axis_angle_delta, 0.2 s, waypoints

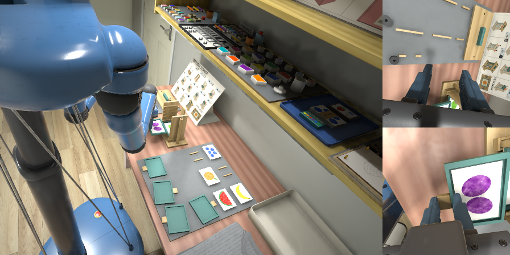R 404 138 89, 0 0 -100, 96 -28 0, 25. L 421 379 209, 53 0 -85, 82 -23 51, 46. Base. Camera -145 -694 954, 56 52 -64, 77 -62 17

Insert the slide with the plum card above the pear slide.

right position: 0.2 -0.1 0.0; rotation: 0.73 -0.23 0.64 0.3; gripper: 1.9
left position: 0.0 0.0 0.0
base: 0.0 0.0 0.0
